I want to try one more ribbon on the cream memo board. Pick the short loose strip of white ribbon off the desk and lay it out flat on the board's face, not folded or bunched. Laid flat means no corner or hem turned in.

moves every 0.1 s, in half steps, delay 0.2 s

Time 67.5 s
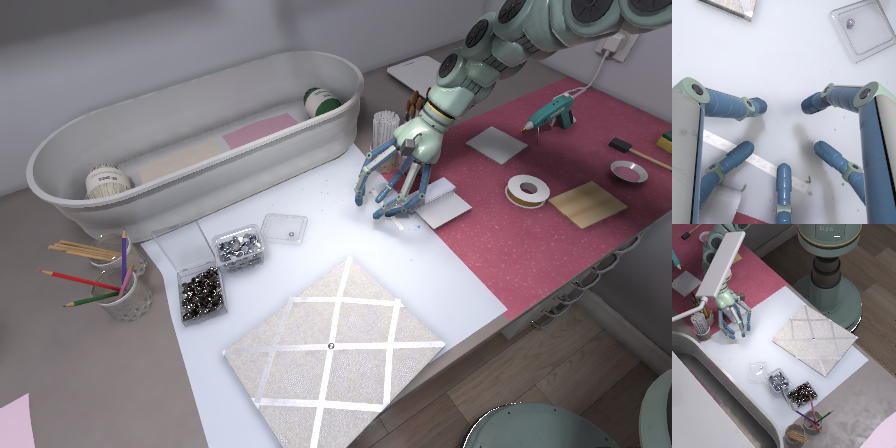C551 R519639372449584480489517598059t500464691i535489692m521529692r479529691l466489691e580538353

Rr498503501
hold
R498496499
R498490499t500499500i501500500m501501500r497504500l496499501
R496480499500498503500t500493500i506498500m504506500r494508500l492497501
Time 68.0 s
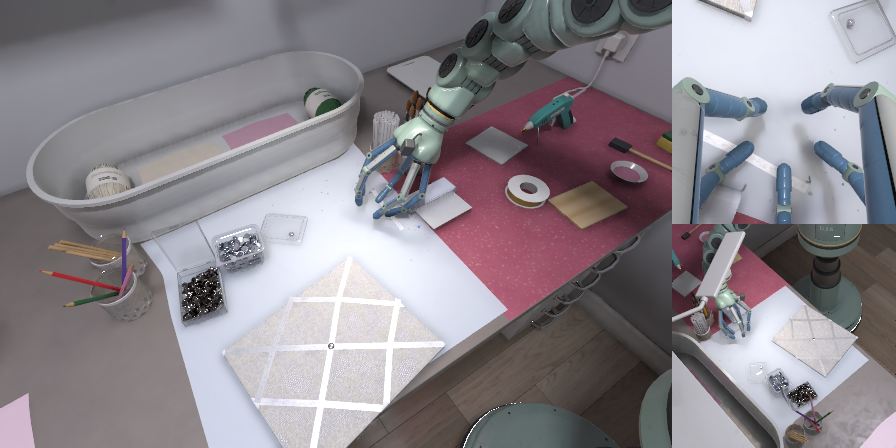C551 R519638371449584480489517598060t500464691i535489692m521529692r478530692l464488692e580538353

R491474495498496506500t500488500i511496500m507510500r494509499l490497500
R489472491495496509500t500484500i515495500m509513500r492511500l487496499
R488474487494496510500t500483500i517495500m510514500r492512500l486495499
R489476485494496510500t500483500i517494500m510514500r491513500l484495499
R491480489494496510500t500483500i517494500m510514500r490514500l484495500
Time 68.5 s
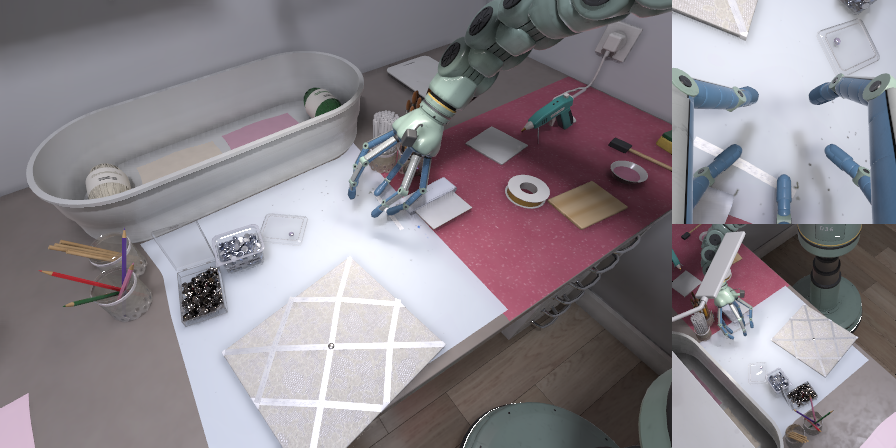C551 R517631370445580477486518597095t500446691i550484692m531543692r468544692l449483692e581534354

R495488493496496507500t500483500i517495500m510514500r490514500l483495500
R497496497499498504500t500482500i517495500m511515500r490514500l483495500
Rt500485500i517495499m511515499r490514499l483495499
Rt500487500i514496499m509512499r491512499l486496499
Rt500489500l492497500
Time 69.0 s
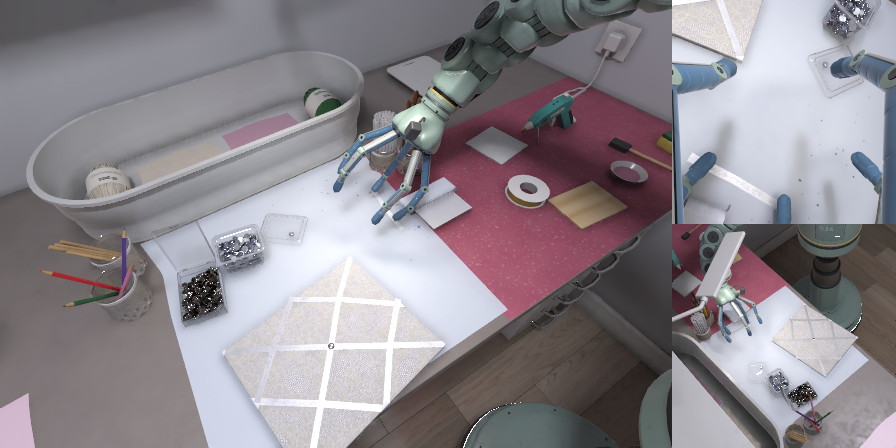C551 R515628368441577474482520596151t500418692i578475692m548566692r452566692l422475692e582534355

Rt500494500m502503500
Rt500499500
Rt500502500
hold
hold
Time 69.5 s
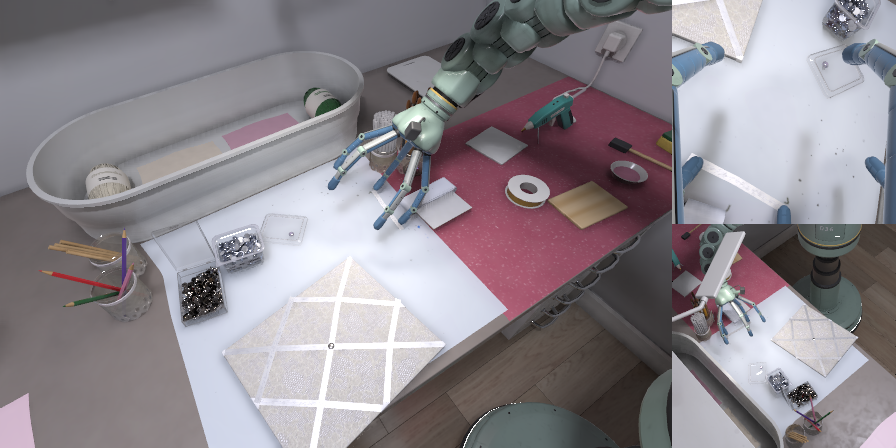C551 R515628368441577474482520596169t500409692i586472691m553573691r447573691l414472691e582534355

hold
hold
hold
hold
hold
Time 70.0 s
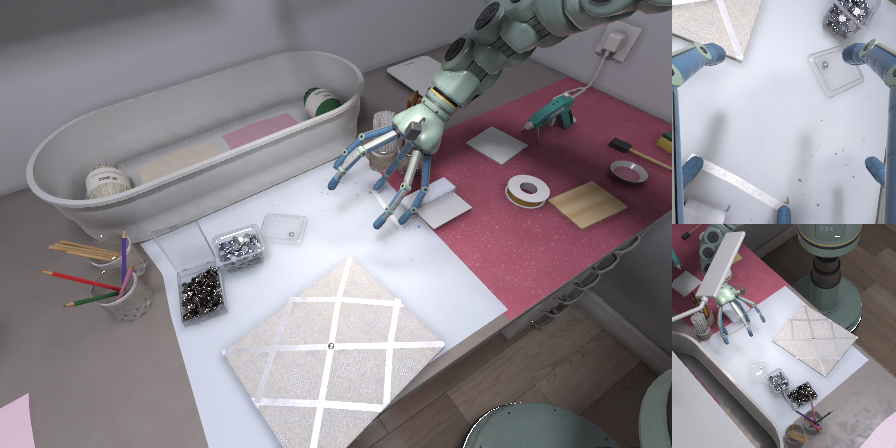C551 R515628368441577474482520596169t500409691i586472691m553573691r447573691l414472691e582534355

hold
hold
hold
hold
hold
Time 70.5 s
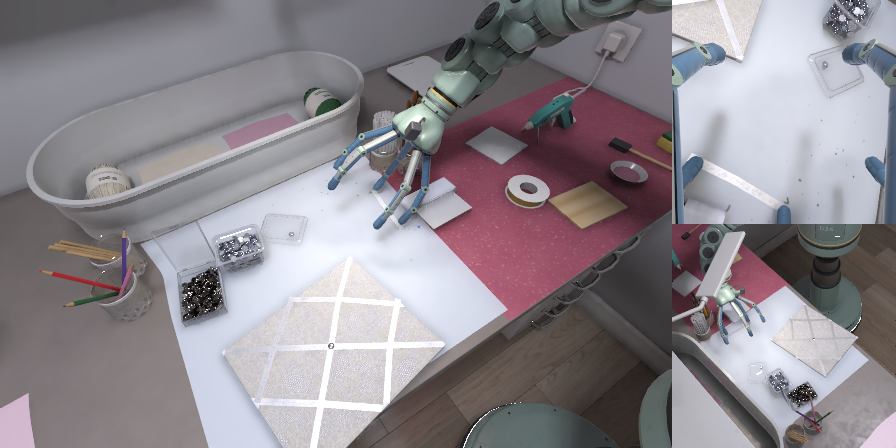C551 R515628368441577474482520596169t500409691i586472691m553573691r447573691l414472691e582534355

hold
hold
hold
hold
hold
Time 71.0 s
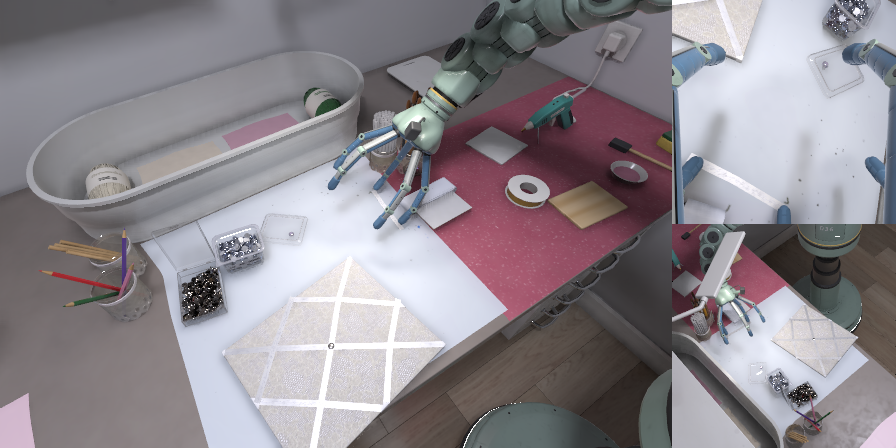C551 R515628368441577474482520596169t500409691i586472691m553573691r447573691l414472691e582534355

hold
hold
hold
hold
hold
